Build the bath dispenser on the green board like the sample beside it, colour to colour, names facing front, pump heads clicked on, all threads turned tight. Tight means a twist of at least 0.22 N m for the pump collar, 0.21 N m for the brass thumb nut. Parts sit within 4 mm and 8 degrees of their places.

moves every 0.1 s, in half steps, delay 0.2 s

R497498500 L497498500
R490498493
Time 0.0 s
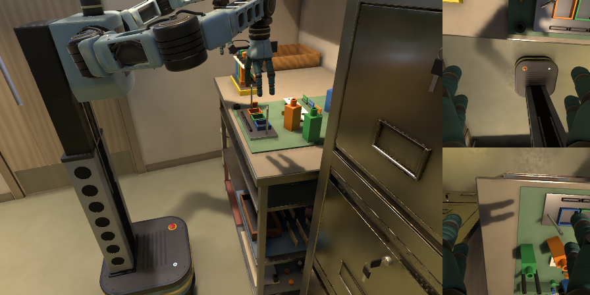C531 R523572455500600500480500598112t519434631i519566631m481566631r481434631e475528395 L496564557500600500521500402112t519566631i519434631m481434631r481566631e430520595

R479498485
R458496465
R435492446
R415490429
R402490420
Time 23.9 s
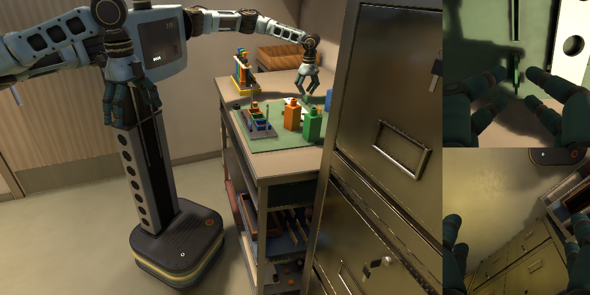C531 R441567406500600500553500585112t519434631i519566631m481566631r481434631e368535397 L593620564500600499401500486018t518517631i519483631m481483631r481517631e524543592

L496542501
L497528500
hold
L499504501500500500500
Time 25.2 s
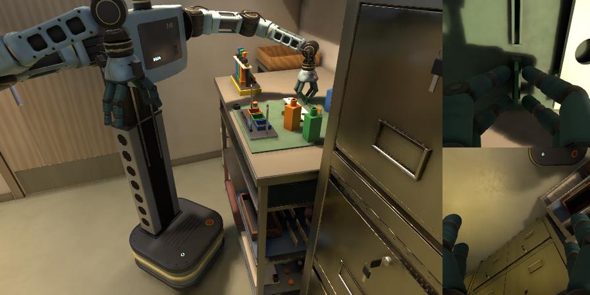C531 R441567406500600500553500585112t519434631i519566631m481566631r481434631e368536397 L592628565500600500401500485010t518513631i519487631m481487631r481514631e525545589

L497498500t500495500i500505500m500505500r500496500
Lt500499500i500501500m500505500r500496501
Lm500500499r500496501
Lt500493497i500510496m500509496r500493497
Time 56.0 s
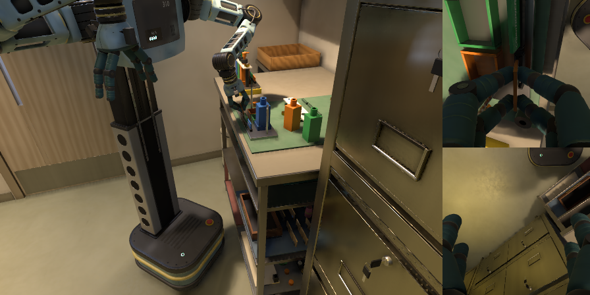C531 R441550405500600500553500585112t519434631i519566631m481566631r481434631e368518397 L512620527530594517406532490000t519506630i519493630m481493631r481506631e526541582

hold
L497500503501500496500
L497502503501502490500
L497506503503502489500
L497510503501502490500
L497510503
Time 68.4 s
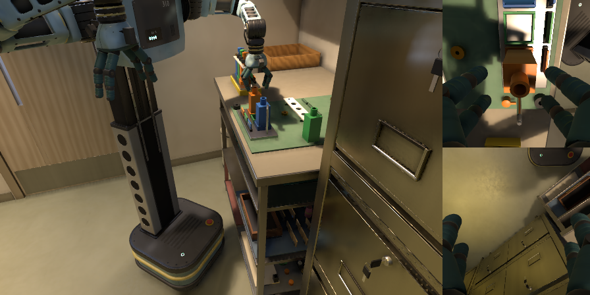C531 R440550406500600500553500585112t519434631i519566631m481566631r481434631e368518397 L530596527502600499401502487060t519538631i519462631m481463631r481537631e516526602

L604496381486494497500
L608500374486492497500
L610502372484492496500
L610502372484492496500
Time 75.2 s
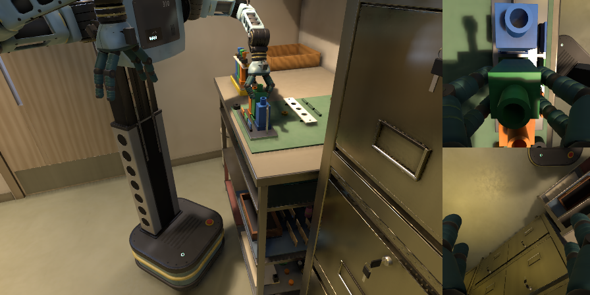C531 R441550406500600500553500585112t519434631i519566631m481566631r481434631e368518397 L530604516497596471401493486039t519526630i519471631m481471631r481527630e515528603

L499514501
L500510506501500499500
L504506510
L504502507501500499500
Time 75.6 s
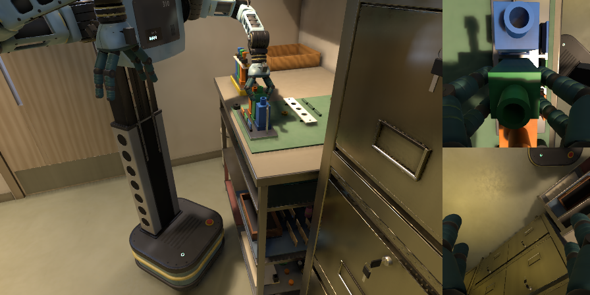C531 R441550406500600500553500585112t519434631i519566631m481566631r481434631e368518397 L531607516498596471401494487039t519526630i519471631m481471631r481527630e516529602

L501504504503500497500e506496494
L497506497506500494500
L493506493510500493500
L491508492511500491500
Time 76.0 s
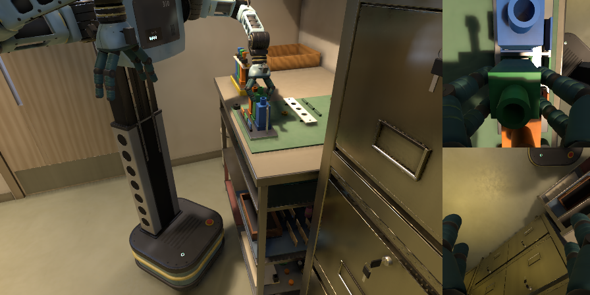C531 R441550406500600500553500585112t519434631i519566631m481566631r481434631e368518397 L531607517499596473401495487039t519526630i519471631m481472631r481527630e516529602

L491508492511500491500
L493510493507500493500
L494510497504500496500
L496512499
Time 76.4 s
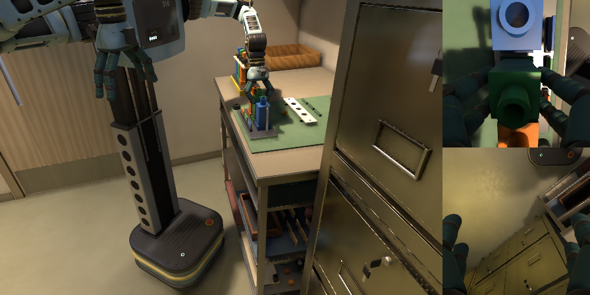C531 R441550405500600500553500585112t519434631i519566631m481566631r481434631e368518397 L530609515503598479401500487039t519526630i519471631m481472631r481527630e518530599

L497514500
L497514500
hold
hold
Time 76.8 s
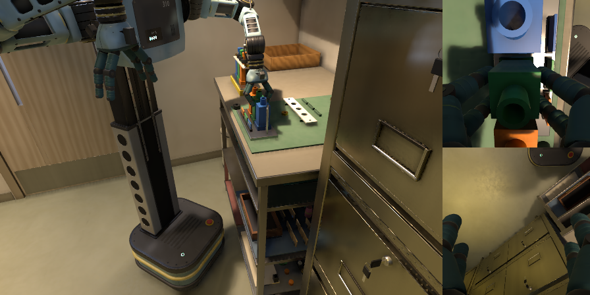C531 R441550406500600500553500585112t519434631i519566631m481566631r481434631e368518397 L530611515505598480401502487039t519526630i519471631m481472631r481527630e519531598

hold
Lt500481494i500533487m500533487r500470488
Lt500491498i500516496m500516496r500486496
Lt500501500i500499500m500499500r500501500
L499498501t500503500i500497500m500497500r500503500
L499488501t500504500i500495500m500495500r500504500
L499472501t500507500i500493500m500494500r500507500
L499444501t500507500m500494500
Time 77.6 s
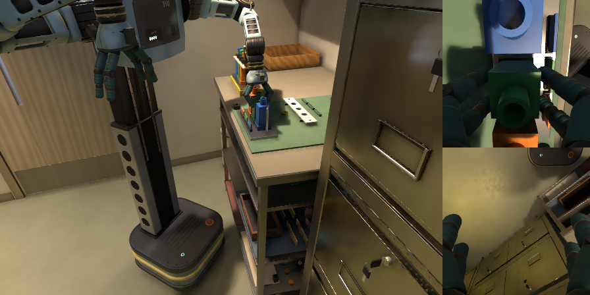C531 R441550406500600500553500585112t519434631i519566631m481566631r481434631e368518397 L530612515504598480401502487046t519530631i519468631m481468631r481530630e519531597

L499420501i500498500m500497500
L499400501t500502500
L499396501
L499408501
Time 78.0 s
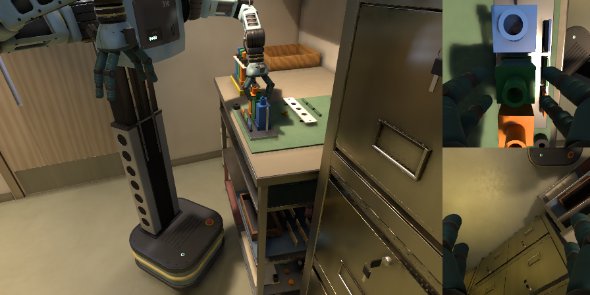C531 R441550406500600500553500585112t519434631i519566631m481566631r481434631e368518397 L530603515505598480401502487057t519536631i519463631m481464631r481535630e518529599

L499430501
L499458501
hold
hold
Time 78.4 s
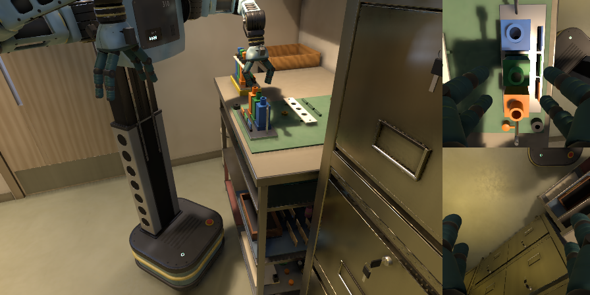C531 R441550406500600500553500585112t519434631i519566631m481566631r481434631e368518397 L530588515505598479401502487056t519536631i519464631m481464631r481536630e517525601

hold
hold
B502498502
B507491507
B515480514
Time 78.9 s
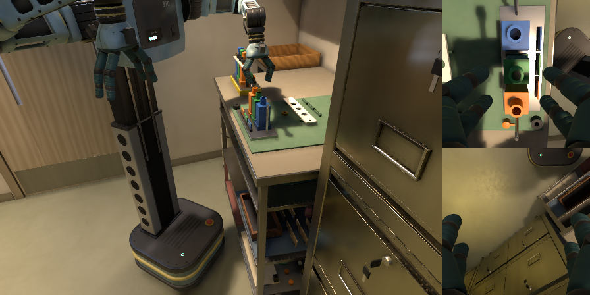C531 R441550406500600500553500585112t519434631i519566631m481566631r481434631e368518397 L530587515505598480401502487056t519536631i519464631m481464631r481536630e517525602

B523469521
B530461528
B536454533
B540449537
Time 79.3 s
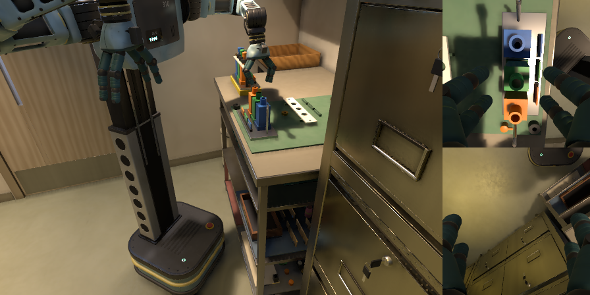C531 R446550397500600499549501587112t519434631i519566631m481566631r481434631e373518386 L531587510505598479402502482056t519536631i519464631m481464631r481536630e515525596

B542447539
B542447539
B540450537
B536454534
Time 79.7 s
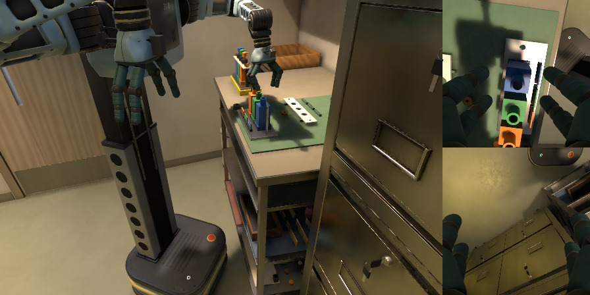C531 R463550373500600500539500592112t519434631i519566631m481566631r481434631e390518357 L534587494508598481404502472056t519536631i519464631m481464631r481536630e509525580

B531460529
B524468523
B517478516
B508489508
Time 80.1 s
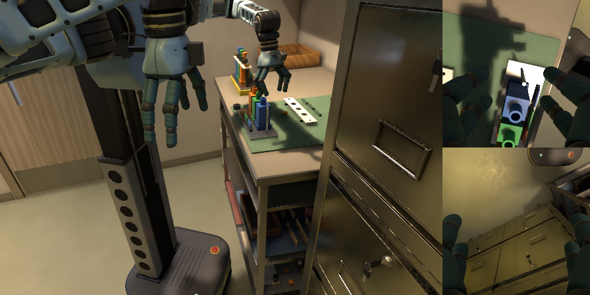C531 R479551354500600500531500595112t519434631i519566631m481566631r481434631e409518331 L539587481509598482407502464056t519536631i519464631m481464631r481536630e506525565

hold
hold
hold
hold
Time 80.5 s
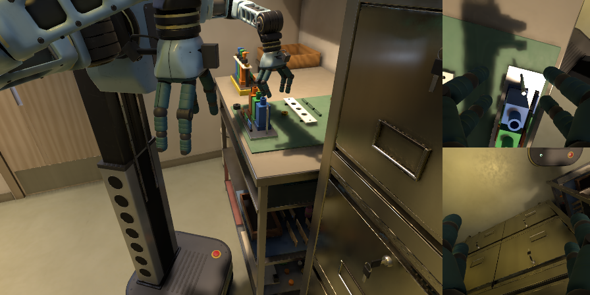C531 R482550350500600500529500596112t519434631i519566631m481566631r481434631e415518323 L540587479510598482408502462056t519536631i519464631m481464631r481536630e504525560

hold
hold
hold
hold
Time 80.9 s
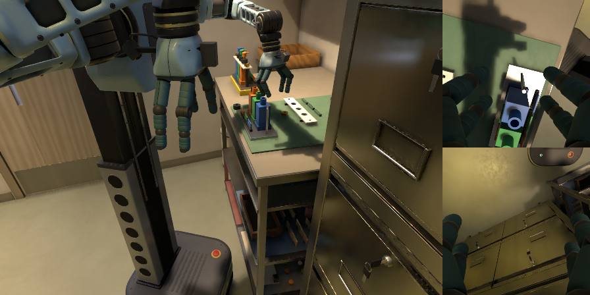C531 R482550351500600500529500596112t519434631i519566631m481566631r481434631e415518323 L540587479510598482408502462056t519536631i519464631m481464631r481536630e505525560

hold
hold
hold
hold
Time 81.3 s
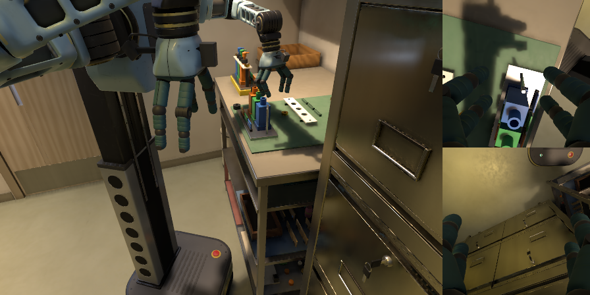C531 R482550351500600500529500596112t519434631i519566631m481566631r481434631e415518323 L540587480510598481408502462056t519536631i519464631m481464631r481536630e505525560

L511502500500492500500t500498500i500502500m500502500r500498500
L530508501501484501500t500488500i500512500m500512500r500488500
L562516502501468504500
L592524500503454506500t500489500i500511500m500511500r500489500
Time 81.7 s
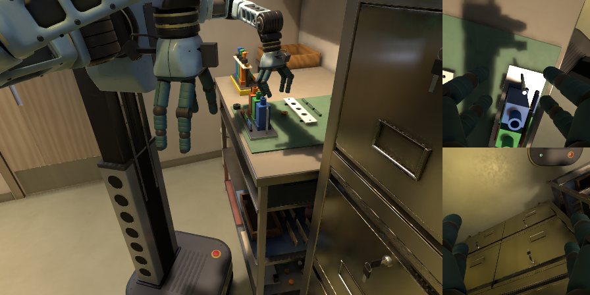C531 R482550351500600500529500596112t519434631i519566631m481566631r481434631e415518323 L541587479510598482408502460054t519535631i519465631m481465631r481535630e505525560

L620530499503440506500t500495499i500509498m500509498r500491499
L636534498503432506500t500498500i500503500m500503500r500497500
L643534499504426504500t500494499i500510498m500510498r500491498
L644536500503424503500t500487496i500520493m500520493r500481493
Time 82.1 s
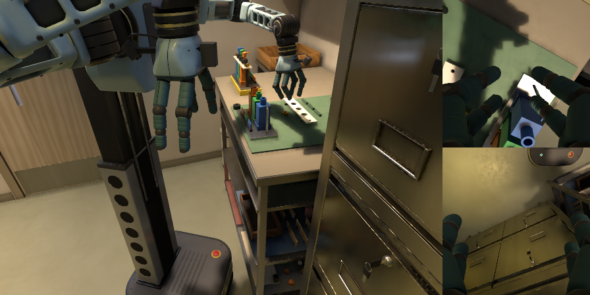C531 R482550351500600500529500596112t519434631i519566631m481566631r481434631e415518323 L556591479510598486422499438030t519523630i519477630m481477630r481523630e512527554

L644536500504424501500t500497500i500505499m500505499r500495499e561516414
L641536500503426500500t500505502i500494502m500493502r500506502
L632536499503432497500
L613534498503442497500i500491503
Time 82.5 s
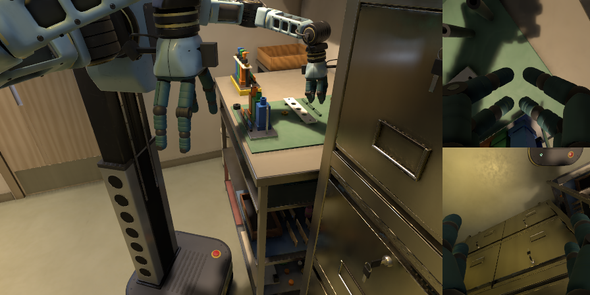C531 R482550351500600500529500596112t519434631i519566631m481566631r481434631e415519323 L583598480511599493459499409015t519517630i519487628m481487628r481514628e525531538

L581530500501458496500m500496501
L548522502501474496500
L523512502501486496500
hold
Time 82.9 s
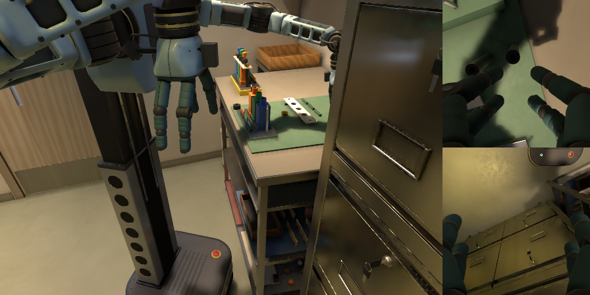C531 R482550351500600500529500596112t519434631i519566631m481566631r481434631e415519323 L598603479512599498484500401028t519523631i519478631m481478631r481522631e530534526

hold
hold
hold
L499516501
L499532501
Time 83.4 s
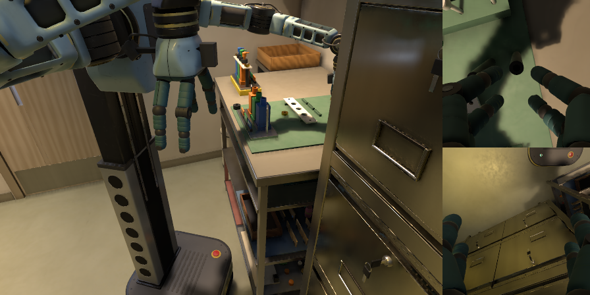C531 R482550351500600500529500596112t519434631i519566631m481566631r481434631e415519323 L600604479514599499488500401029t519523631i519478631m481478631r481522631e531534523

L497544503
L497544503
L497532503499500499500
hold
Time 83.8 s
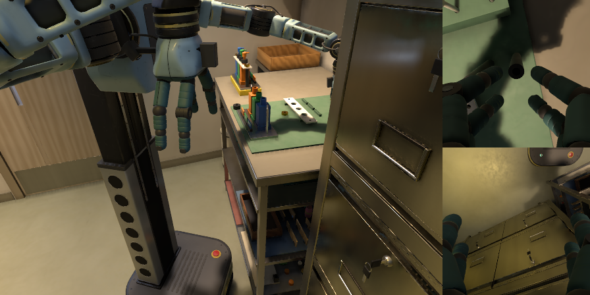C531 R482550351500600500529500596112t519434631i519566631m481566631r481434631e415519323 L601608479514599499488500401029t519523631i519478631m481478631r481522631e531536522

hold
hold
hold
hold
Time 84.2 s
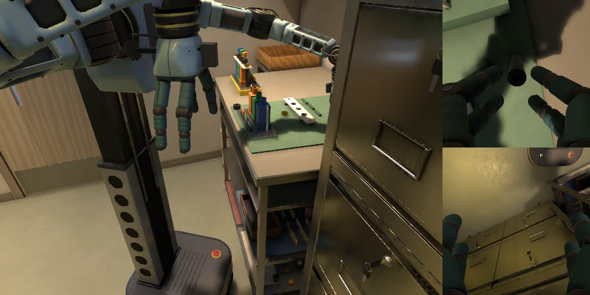C531 R482550351500600500529500596112t519434631i519566631m481566631r481434631e415519323 L601613480514599498488500401029t519523631i519478631m481478631r481522631e531538522

Lt500494500i500505500m500505500r500496500
hold
Lt500494500i500505500m500505500r500496500
Lt500494500i500505500m500505500r500496500
Lt500494500i500505500m500505500r500496500
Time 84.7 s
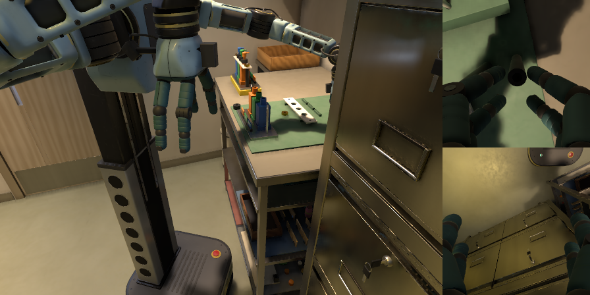C531 R482550351500600500529500596112t519434631i519566631m481566631r481434631e415519323 L600613480514599498488500401020t519518631i519482631m481481631r481519631e531538522

Lt500494500i500505500m500505500r500496500
L499500501t500500499i500501500m500505500r500496501
Lm500504500r500496500
Lr500495500
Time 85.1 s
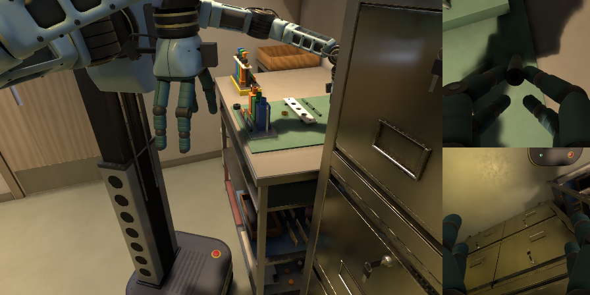C531 R482550351500600500529500596112t519434631i519566631m481566631r481434631e415519323 L600613480514599498488500401013t519514632i519484632m481486631r481515631e531538522

Lt500490497i500513495m500510496r500490496
Lt500482493i500524489m500520489r500480490
Lt500476489i500533482m500528482r500474483
Lm500523485r500478486
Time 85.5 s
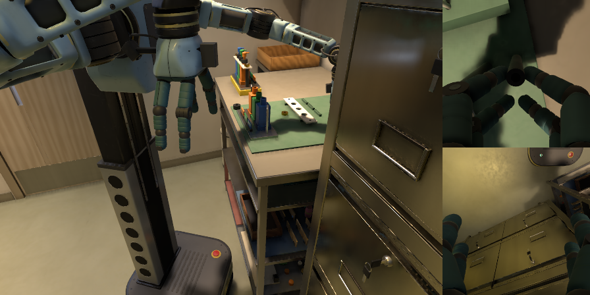C531 R482550351500600500529500596112t519434631i519566631m481566631r481434631e415519323 L601613480514599498488500401011t519512631i519485631m481495629r481507629e531538521

L497492500t500480490i500533481
L497484500m500521486
L499462501r500480487
L497440503
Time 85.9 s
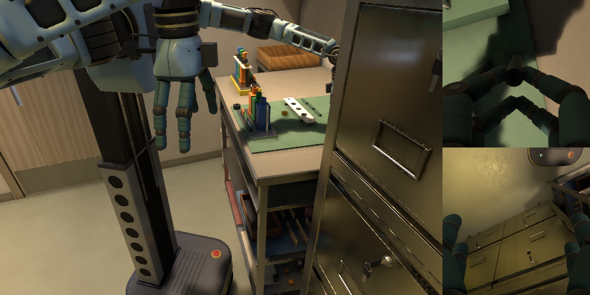C531 R482550351500600500529500596112t519434631i519566631m481566631r481434631e415519323 L601612480514599498488500401010t519511630i519485631m481496628r481506628e531538521

L489420509500502500500
L475412520500504500500
L450416543500510500500
L425430566500514503500
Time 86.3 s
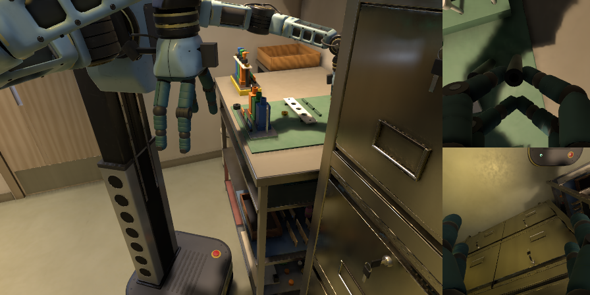C531 R482550351500600500529500596112t519434631i519566631m481566631r481434631e415519323 L600603480515599498488500401010t519511630i519485631m481496628r481506628e531535524

L400446589500518503500
L384456602500522503500
L376462611500524503500
L372464612500524503500
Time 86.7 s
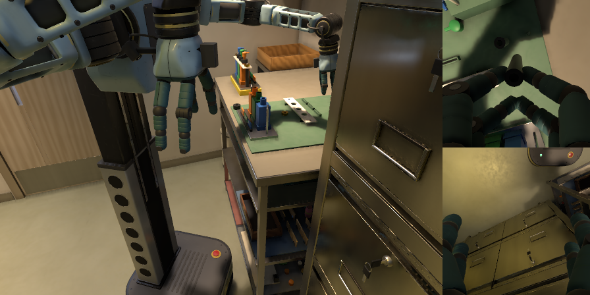C531 R482550351500600500529500596112t519434631i519566631m481566631r481434631e414519323 L588592490515599497480500402010t519511630i519485631m481496628r481506628e524529540

L369464613500524503500
L369466613500524503500
L369466613500524503500
L370464611500524503500
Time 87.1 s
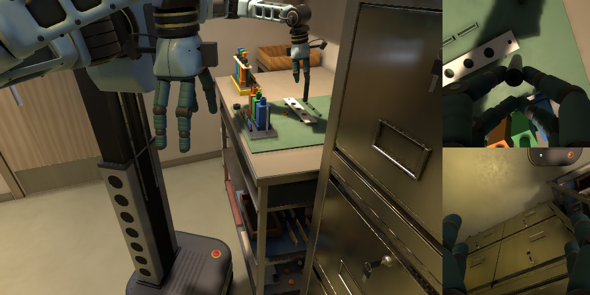C531 R482550351500600500529500596112t519434631i519566631m481566631r481434631e415519323 L567586509514599495467500406010t519511630i519485631m481496628r481506628e505524560

L370464611500524503500e328468540
L370464611500524503500
L372468610500524503500
L374472604500524503500
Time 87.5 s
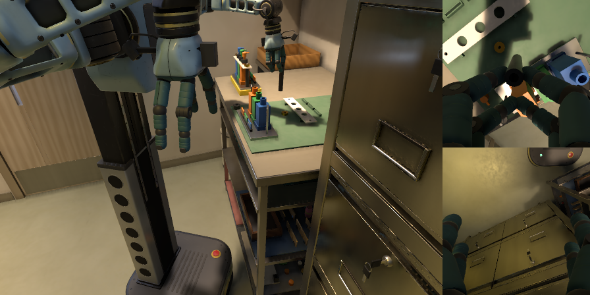C531 R482550351500600500529500596112t519434631i519566631m481566631r481434631e415519323 L546580527514599493455500411010t519511630i519485631m481496628r481506628e478518570

L391482590501522501500e355486471
L414494572501518501500e391494469
L443508548e433498477
L469514529500506503500e467500488
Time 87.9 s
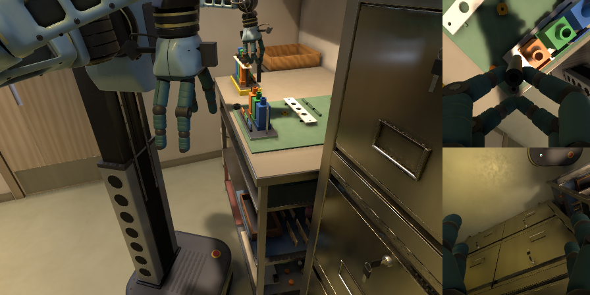C531 R482550351500600500529500596112t519434631i519566631m481566631r481434631e415518323 L527575543513599492443500418010t519511630i519485631m481496628r481506628e449514569

L487512513
hold
hold
hold
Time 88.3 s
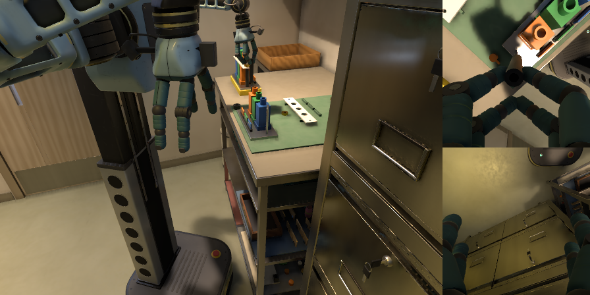C531 R482550351500600500529500596112t519434631i519566631m481566631r481434631e415518323 L522577548511599491440500420010t519511630i519485631m481496628r481506628e441514566

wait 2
L499500499
L500502497503500497500t500481491m500521487
L500504494506500494500
L498508493506500494500
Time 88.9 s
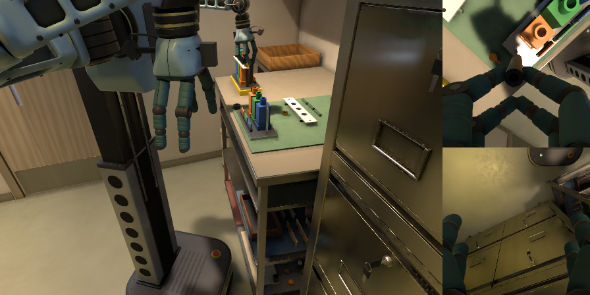C531 R482550351500600500529500596112t519434631i519566631m481566631r481434631e415518323 L522577548511599491440500420010t519511630i519485631m481496628r481506628e441514566

L499510496
L499510499
L499508501
L500508500
